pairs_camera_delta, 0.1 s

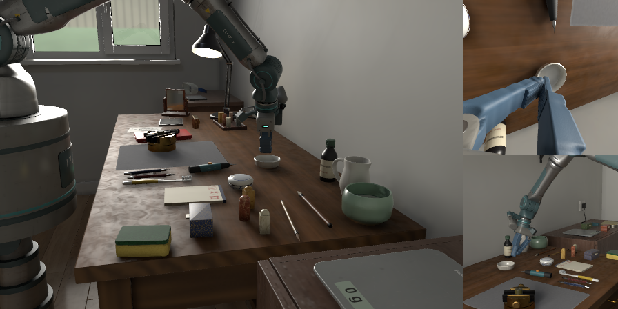R 102 -13 1153, 5 79 61, 11 -61 78, 0. Camera 373, 1 -96 -28

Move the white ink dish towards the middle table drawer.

position x=+4 y=+18 z=+9 grip=+17
